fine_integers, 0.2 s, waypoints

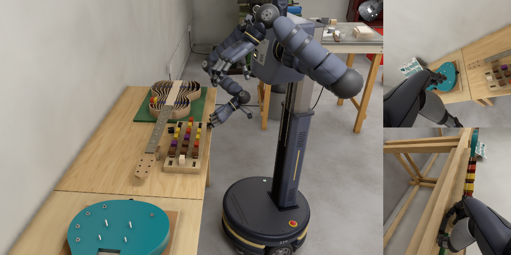R 325 -94 4, 61 -47 -64, 61 80 0, 28, tips 15 17 124, 15 76 125, 7 44 74, -10 40 66, -21 39 59. L 399 382 463, 0 0 -100, -100 0 0, 96, tips 15 12 123, 21 -106 124, 4 -106 125, -13 -107 122, -28 -104 102. Base. Camera 739 1315 877, -18 -84 -52, -97 23 -3
32517,-9391,440,7307,21703,-3439,2773,1512,1714,12433,1482,7607,12535,658,4366,7391,-973,4029,6569,-2110,3899,5922,39904,38182,46302,22177,-22228,-15,9600,1503,1198,12309,2111,-10565,12424,396,-10618,12530,-1255,-10691,12154,-2814,-10437,10222,0,0,0

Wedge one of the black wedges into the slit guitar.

32522,-9406,464,7311,21706,-3441,1103,1514,2935,12433,1482,6380,12535,618,4339,7362,-978,4022,6560,-2083,3896,5926,39901,38167,46308,22178,-22229,-16,9600,1502,1197,12309,2112,-10564,12424,395,-10617,12530,-1256,-10692,12153,-2814,-10436,10223,1,0,-2
